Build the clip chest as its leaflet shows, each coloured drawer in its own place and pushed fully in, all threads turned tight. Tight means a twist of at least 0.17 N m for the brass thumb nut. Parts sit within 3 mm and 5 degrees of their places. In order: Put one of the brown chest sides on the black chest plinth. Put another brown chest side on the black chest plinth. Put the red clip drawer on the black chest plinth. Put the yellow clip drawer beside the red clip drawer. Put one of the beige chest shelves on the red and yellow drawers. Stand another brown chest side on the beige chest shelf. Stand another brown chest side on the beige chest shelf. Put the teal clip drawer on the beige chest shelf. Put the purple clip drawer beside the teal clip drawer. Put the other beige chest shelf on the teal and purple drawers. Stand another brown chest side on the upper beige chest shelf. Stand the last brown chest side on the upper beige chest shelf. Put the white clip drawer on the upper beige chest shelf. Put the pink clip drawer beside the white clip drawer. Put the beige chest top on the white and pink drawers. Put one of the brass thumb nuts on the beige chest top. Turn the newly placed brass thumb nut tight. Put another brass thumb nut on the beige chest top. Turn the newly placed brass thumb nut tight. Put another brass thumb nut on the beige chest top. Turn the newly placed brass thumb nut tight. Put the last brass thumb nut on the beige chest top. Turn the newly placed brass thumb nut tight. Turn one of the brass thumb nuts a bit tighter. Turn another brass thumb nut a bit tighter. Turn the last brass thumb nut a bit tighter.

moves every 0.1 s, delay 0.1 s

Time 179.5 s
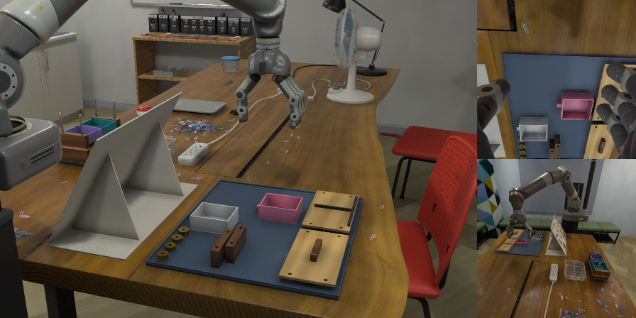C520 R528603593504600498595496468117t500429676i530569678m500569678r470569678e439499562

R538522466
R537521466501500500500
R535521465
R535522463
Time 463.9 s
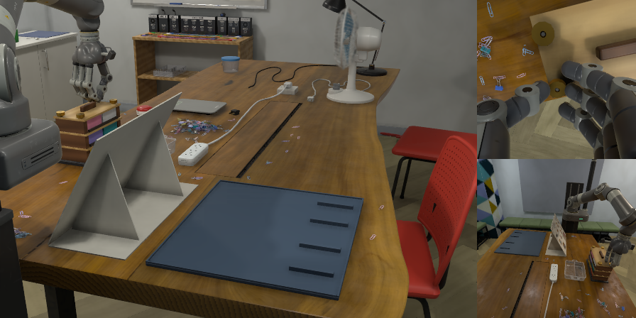C520 R385609691501600500442500419018t500480675i530514677m500521679r470514676e363519596

Rt500506498
R500499499500497501500t500503499m500495499
R500499499500493501500t500501500m500499500
R500498500500485500500t500499500i500502500m500501500r500502500
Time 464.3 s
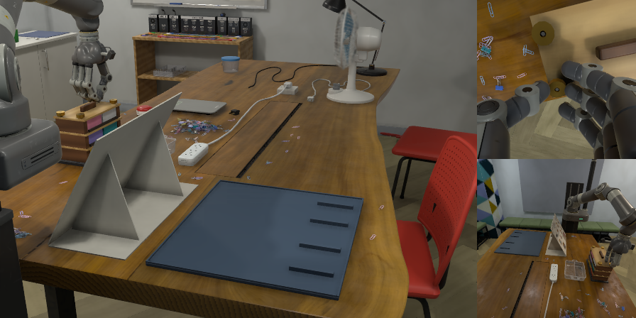C520 R385609690500600500445500417018t500479676i530514677m500521679r470514676e363519596

R500499500500474500500t500497500i500503500m500503500r500503500
R500500500500465500500t500496499i500505500m500504499r500505500
R500500499500459500500t500494500i500508501m500505500r500507501
R500500499500456500500t500494500i500508501m500503499r500507501
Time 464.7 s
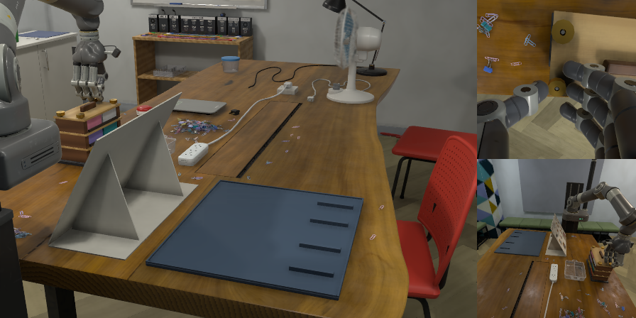C520 R385609690500600500485500401024t500477675i530517677m500524679r470518676e366517596

R500499500500455500500t500496500r500506501
R501500500500455500500t500498500i500504501r500504501
R500500500500455500500
R500500500500455500500
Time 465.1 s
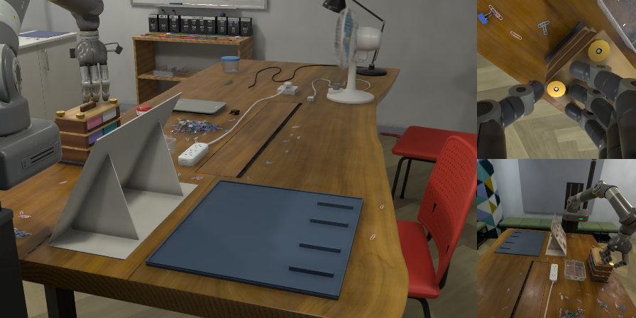C520 R385609690500600500552500415031t500472676i530524678m500526678r470524678e370515596

R500499500500454500500m500499500r500501500
R500500500500455500500
R500500500500455500500
R500500500500455500500
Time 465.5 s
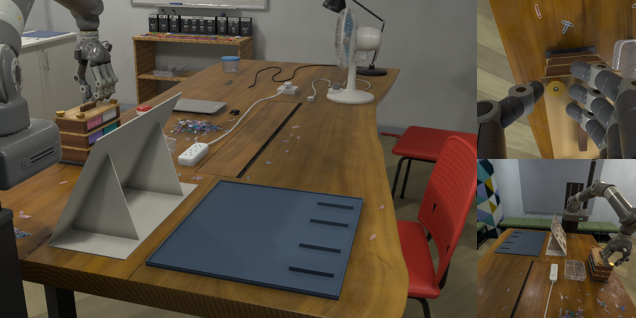C520 R385609690500600500595500468030t500472676i530525678m500526678r470525678e375513595

R500500500500455500500
R501500499500457500500
R500499499499462500500
R500500500499468500500
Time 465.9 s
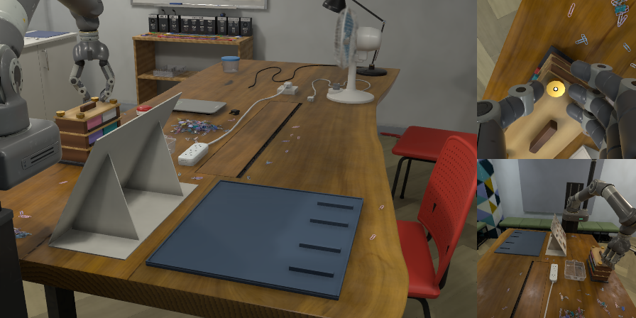C520 R385609690500600501596500528030t500472676i530525678m500525678r470525678e378513595

R500501500500476500500
R500501500500484500500
hold
R500501500
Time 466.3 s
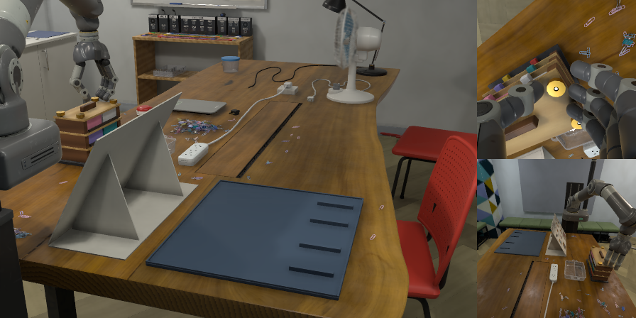C520 R385609690501600500578500563030t500472676i530525678m500525678r470525678e380513595

hold
hold
R500499500500502500500t500504500i500495500m500496500r500496500
R500499500500505500500
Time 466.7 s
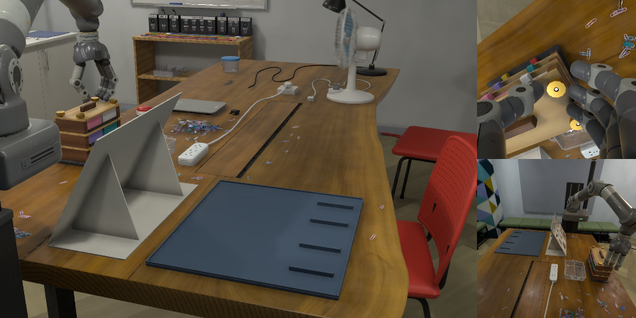C520 R385609690501600500578500563030t500472676i530525678m500525678r470525678e380513596

R500500500500514500500t500504500i500495500m500496500r500496500
R500500500500524500500t500504500i500495500m500496500r500496500
R500500500500534500500t500504500m500496500r500496500
R500500500501542500500t500501500i500499500m500500501r500500501
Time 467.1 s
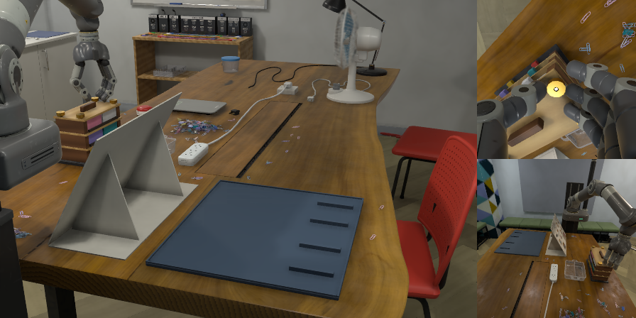C520 R385609690500600500590500545022t500476676i530520678m500521678r470521678e379513596

R500500500501548500500t500502499i500500499m500499499r500500499
R500500500500552500500t500504498i500499499m500498499r500500499
R500500500500554500500t500506498i500497499m500496498r500498499
R500500500500554500500
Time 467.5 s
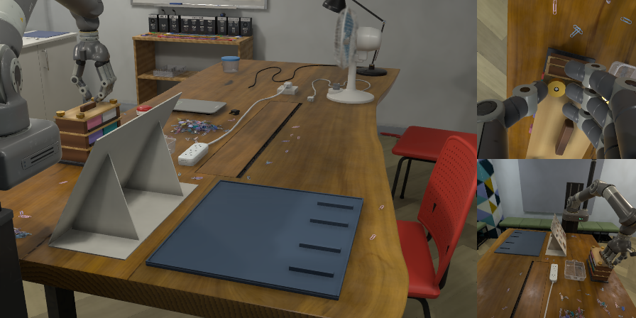C520 R385609690500600500597500474020t500477675i530518678m500521678r470520677e374514596

R501500499500553500500t500505499m500495499r500498500
R501500500500553500500
R501500500500553500500t500501500m500497499
R500501499500553500500t500502500m500496499
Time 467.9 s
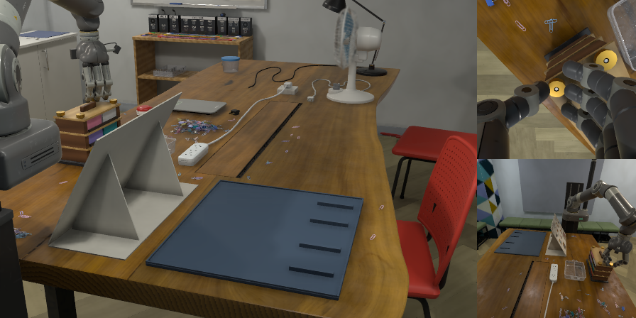C520 R385609691500600500537500407017t500480675i530515677m500520678r470518677e368516596

R500501499500554500500
R500501500500552499500
R500501500500542499500
R500501500500530500500
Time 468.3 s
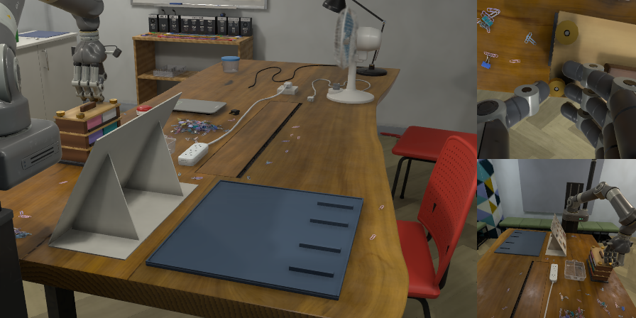C520 R385609690500600500460501408018t500479675i530515677m500520678r470517677e363518596

R500501500500516501500
hold
hold
Rm500496499
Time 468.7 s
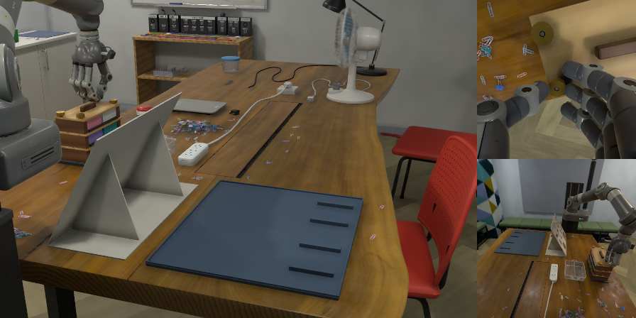C520 R385609690500600501442500419018t500479675i530515677m500521678r470517677e362519596

Rt500501500m500499500
Rt500499500i500501500m500501500r500501500e496504501
R500501500t500498500i500503500m500502500r500503500
Rt500496500i500504500m500503500r500504500
Rt500495500i500505500m500504500r500505500
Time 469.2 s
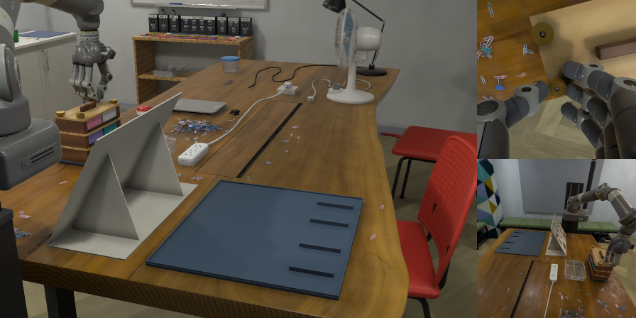C520 R385609690500600501442500419021t500478675i530517677m500522678r470519677e361520596

Rt500488500i500512501m500509500r500510501
Rt500491500i500511501m500507500
Ri500509501r500507501
hold
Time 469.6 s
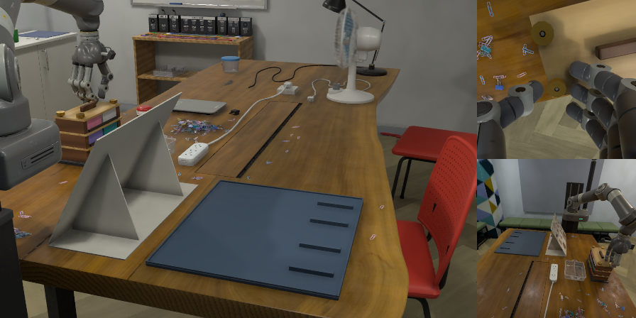C520 R385609690500600500442500418038t500469676i530527678m500530678r470528678e361520596

Rr500502500
Ri500501500
R500498500e497503501
R500492500
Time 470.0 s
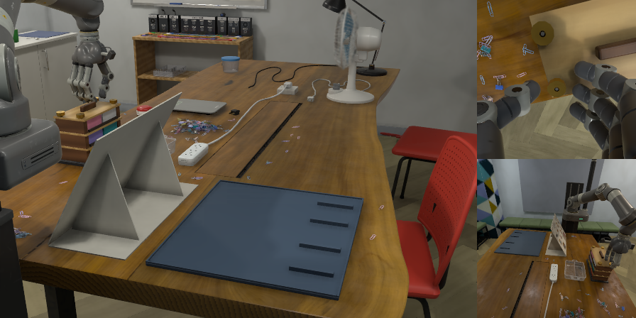C520 R385609690500600500442500418040t500467676i530530678m500531678r470530678e361520596

R500486500
R501483500
R501484499
R500490500
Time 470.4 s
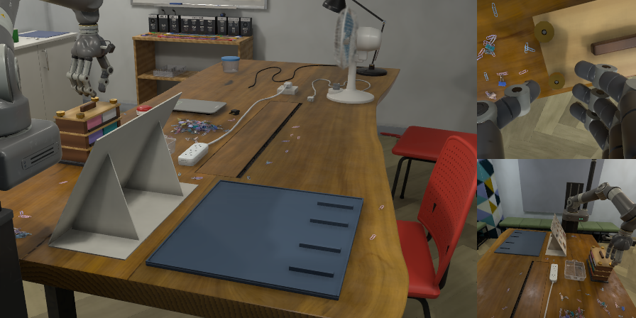C520 R385602690500600501442500418040t500467676i530530678m500531678r470530678e361518595

hold
hold
hold
hold
Rt500497502i500505501m500503501r500505502
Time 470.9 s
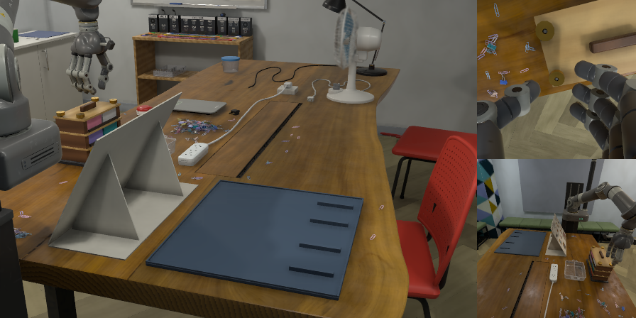C520 R385601690500600501442500418040t500467676i530530678m500531678r470530678e361518595

Rt500483506i500521503m500517504r500521504
Rt500461506i500558500m500539504r500561498
Rt500447500i500574489m500546501r500578486
Rt500454495i500567481m500544496r500565481
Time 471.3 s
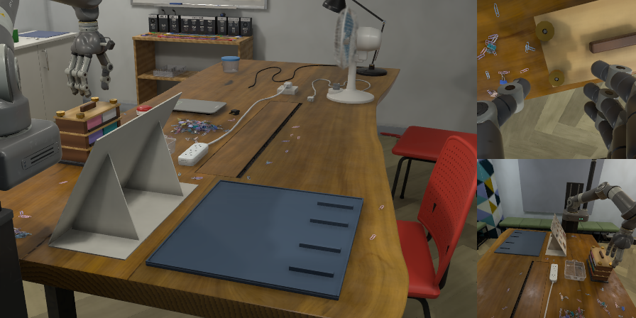C520 R385601690500600500442500418086t500446682i530565683m500555683r470566682e361518595

Ri500543478
Ri500521485m500514496r500516489
Rt500494497i500510491r500512490
Rt500497499i500508493
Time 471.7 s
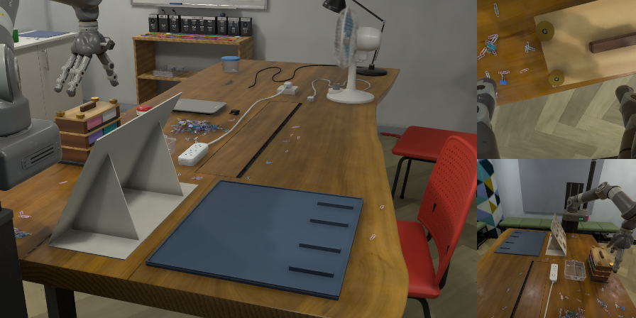C520 R385601690500600500442500418152t500410677i530618663m500590678r470621661e361518595

R500500499500497500500t500506500i500506494m500492500r500504496
R500500498500491500500t500512500m500488500
R499500496500481500500i500502498m500489500
R497501493500469500500t500509499m500490499
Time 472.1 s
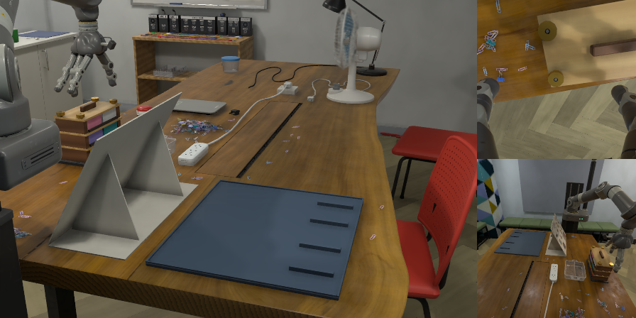C520 R385601690500600500456500410137t500419677i530624657m500579679r470621661e361516595

R496501490500460500500t500507499m500489499
R496500489500455500500t500507500m500489500
R497500489500454500500t500507500m500488500
R496501489500453500500t500507500m500487500
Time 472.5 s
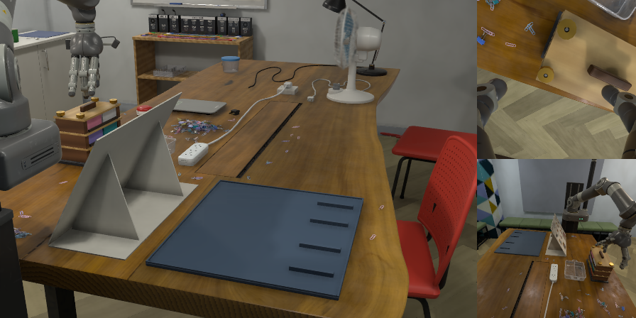C520 R383602685500600501521501402117t500426676i530625657m500567678r470621661e363509591

R496501489500453500500t500507500m500488500
R496500489499453500500t500508499m500488500
R496500489499453500500t500508500m500488500
R496501489500453500500t500509500m500488496
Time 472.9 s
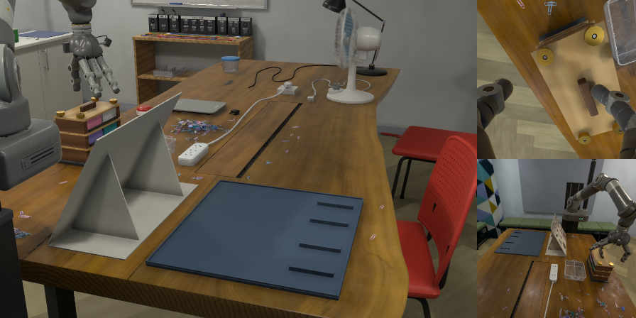C520 R382602680500600500581500442094t500435676i530625657m500552678r470621661e366502588

R496501488500453500500t500509500m500488490
R496500489500453500500t500510500m500487484
R496500489500453500500t500510500m500488486
R496501489500453500500t500509500m500489491
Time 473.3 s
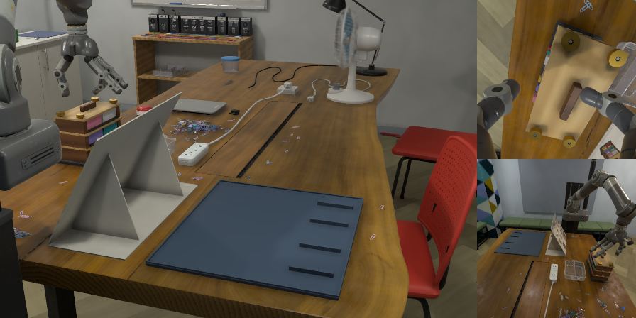C520 R380603676500600500600500503071t500443676i530625657m500537666r470621661e369497585

R496501489499453500500t500511494m500496497
R496501489499453500500t500512489m500497499
R496500489500453500500t500512485m500497500
R497500489500453500500t500512486
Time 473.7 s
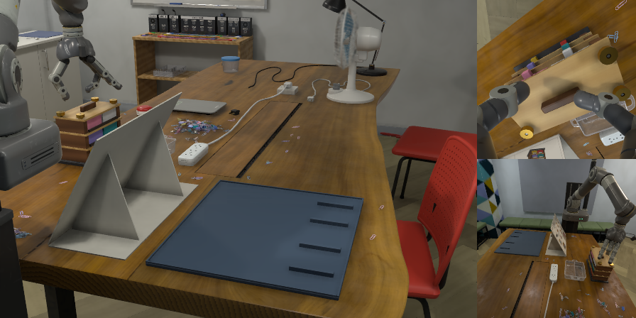C520 R378603670500600500566500575048t500459667i530625657m500530660r470621661e376492581

R497501489499453500500t500510491
R496502489499453500500t500508496
R496501489500453501500t500500502m500498499
R496500489500453500500t500496504i500496503m500495498r500502498
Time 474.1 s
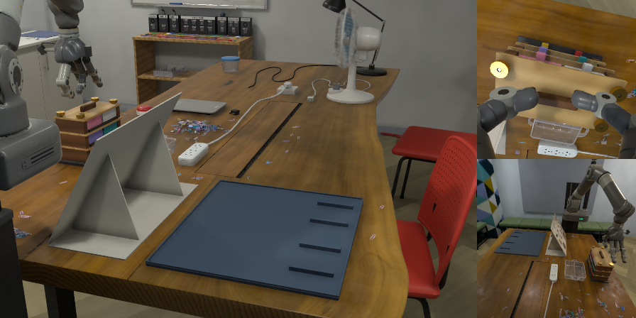C520 R376604666500600500498500600035t500468658i530625657m500527660r470621661e381488578

R497501489499453500500t500499500i500499500m500499500r500504496
R496501490499453500500t500504498i500501499m500501500r500503497
R496501489500453500500r500503497
R496500488500452500500i500502499
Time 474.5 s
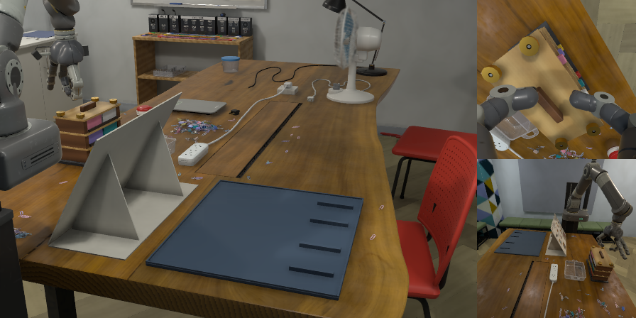C520 R374604661500600500431500572034t500469658i530625657m500526660r470619662e386486575

R496500489499452500500r500503497
R497501490499453500500r500503497
R497502489500453500500r500503497
R496501489500453500500r500503497
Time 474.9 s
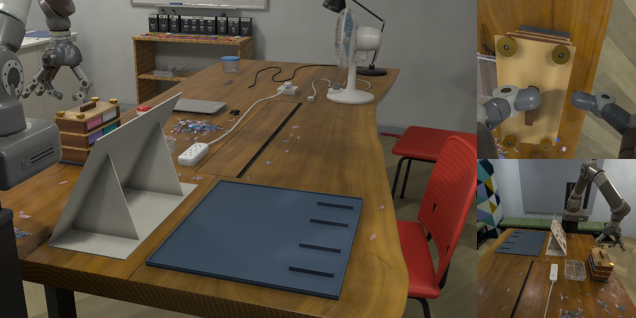C520 R373605656500600500400500507033t500470658i530625657m500527660r470617664e392484573

R496501489500453500500r500504496
R496501490499453500500
R496501489499453500500r500506495
R496501489500453501500
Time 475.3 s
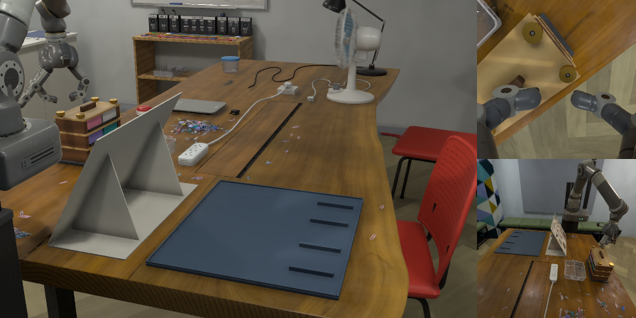C520 R371605651500600500422500438033t500470658i530625657m500527660r470616665e397484571

R497504490500459501500
R498510492500468500500r500505496
R498515496500480500500r500505496
R499517498500492500500r500505496
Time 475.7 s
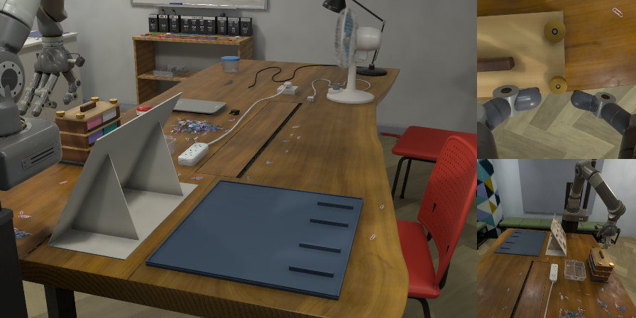C520 R370609648500600500462500408033t500470658i530625657m500527660r470620661e401485572

R500514500r500505496
R500511500
R500507500500500500500
Rr500502498
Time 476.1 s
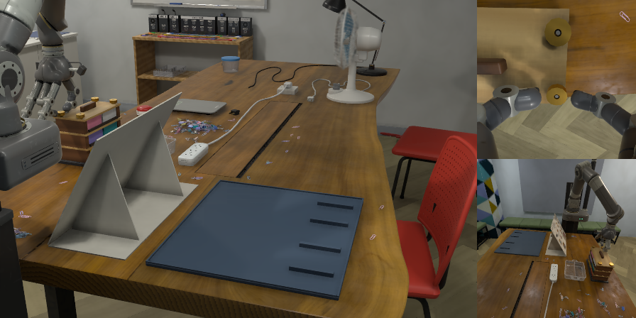C520 R370614648500600500463500407033t500470658i530625657m500527660r470623659e401487574

hold
hold
R500500500t500505500m500496500r500502498
hold
Rm500496500
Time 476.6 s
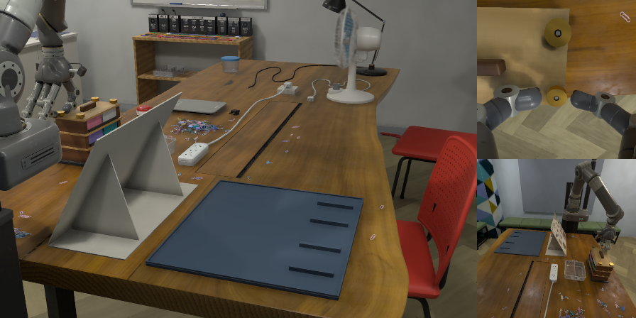C520 R370614648500600500463500407030t500472658i530625657m500525660r470623659e401487574

Rt500503500m500496500
Rt500503500m500496500
Rm500496501
Rt500503500m500500501
Rt500501499m500496499r500502498
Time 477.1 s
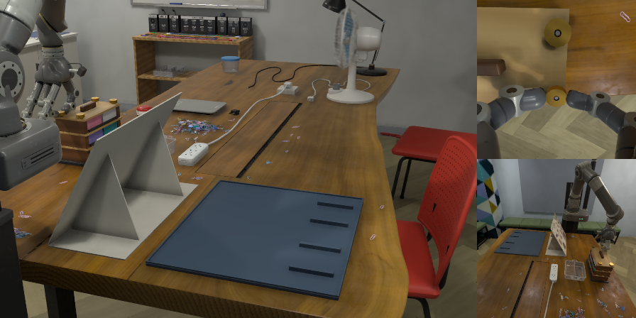C520 R370614648500600500463500407021t500477658i530625657m500521661r470622659e401487574

Rt500507496i500496503m500487493r500499501
Rt500512493i500493506m500478487r500496504
R500500500500504500500t500514492i500492507m500476486r500492506
R500499500500512500500t500515492i500492506m500476486r500491507
R500499500500521500500i500492506r500492506
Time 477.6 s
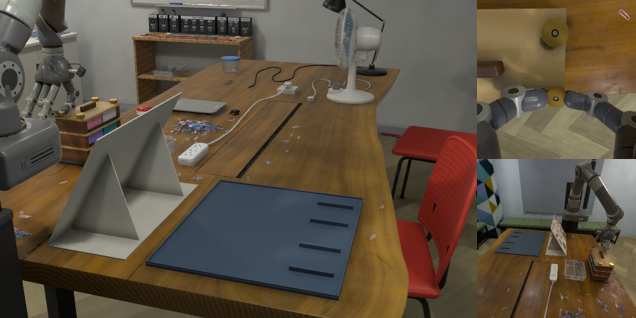C520 R369614647500600500455500411016t500478657i530617664m500518659r470615665e400487574

R501499501500529500500i500492506r500492505
R500499500500536500500i500492505r500493504
R500499500500542500500t500514493i500492505r500495503
R501499500500544500500i500495503r500493504
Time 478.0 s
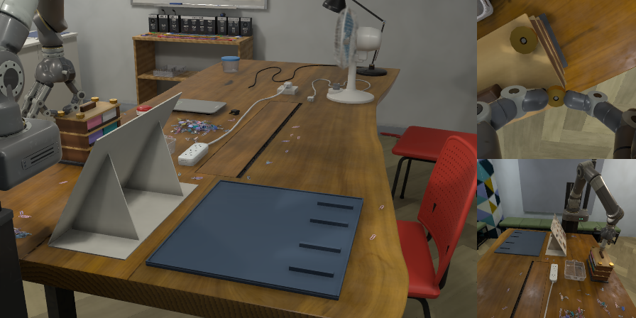C520 R369614648500600500416500446016t500479657i530607671m500518659r470606671e396485573

R500499500500544500500i500494503r500493504
R500499500500545500500
R500500500500545500500
R500500500500545500500i500495502r500497501
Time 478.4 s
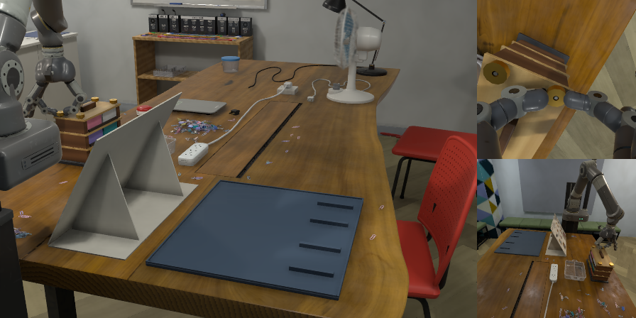C520 R370614648500600500400500504016t500479657i530601673m500518659r470600674e391484573

R500500499500545500500i500495502
R500500499500545500500
R500500500500545500500i500496502r500497501
R500500500500539500500
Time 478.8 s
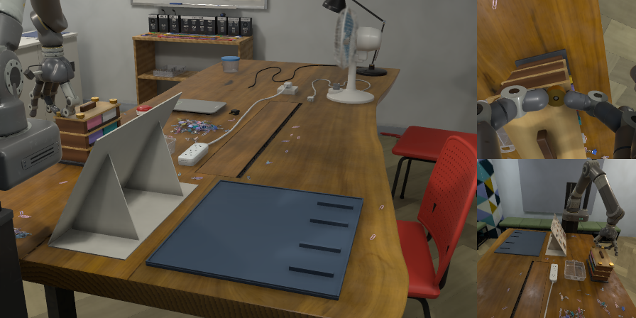C520 R370614648500600500431500572017t500479657i530596675m500519659r470597675e384483572

R500500500500527500500
R499501499500516501500
hold
hold
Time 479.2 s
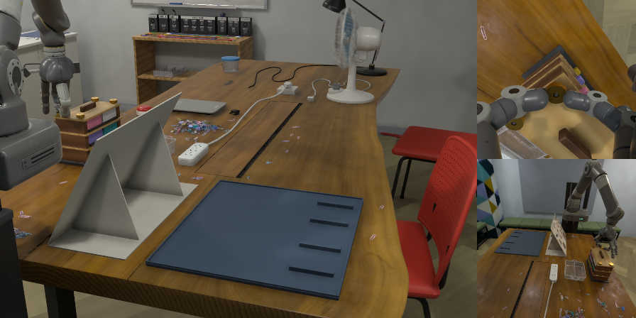C520 R371614648500600500453500588016t500479657i530594676m500518659r470595676e382483572

R500500500
hold
hold
R498500499
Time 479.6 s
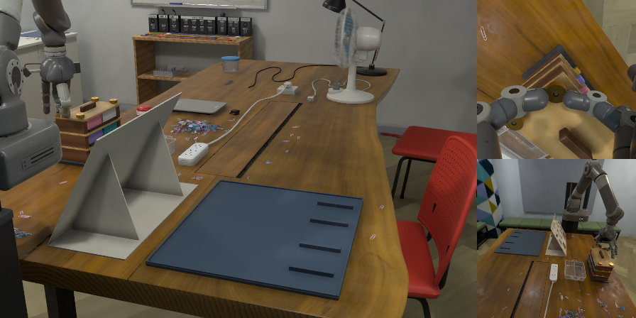C520 R371614648500600500453500588015t500479657i530594677m500517659r470595676e382483572

R500500500
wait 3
Rt500513493m500478487
R498500499t500506497m500489494
R496500497t500499500m500499500
R495500497t500498500m500501500
R496500497t500497500m500502500
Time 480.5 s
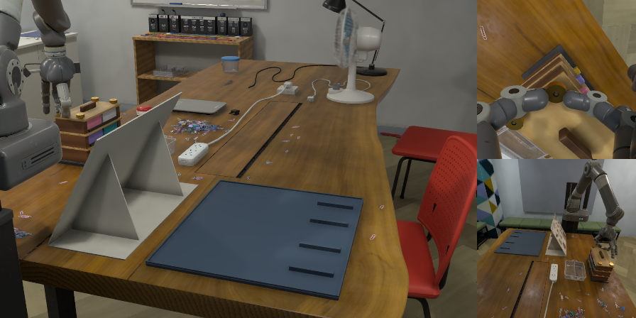C520 R371614648500600500453500588018t500478657i530594677m500519660r470595676e382483572

Rt500497500m500503500
Rt500493500i500510495m500507499r500510495
Rt500493501i500519490m500507500r500519489
Rt500496501i500524486m500506500r500520488
